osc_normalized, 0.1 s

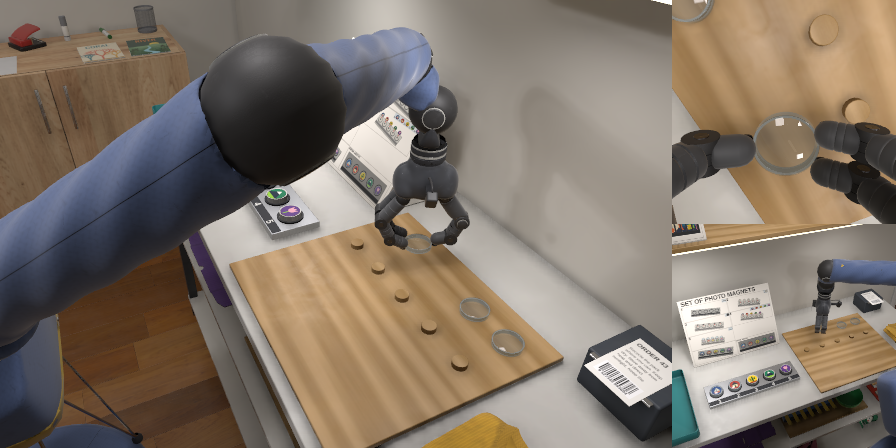R 828 -217 70, 1 0 -100, -86 50 -1, 41, tips 0 -32 159, 15 31 160, -15 31 160. Base. Camera 338 -868 672, 36 74 -57, 90 -44 0

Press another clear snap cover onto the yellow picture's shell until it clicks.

[-0.049, 0.142, 0.009, 0.000, 0.000, 0.000, 0.65, 0.000, 0.000, 0.000, 0.000, 0.000, 0.000, 0.000, 0.000, 0.000, 0.000, 0.000, 0.000]
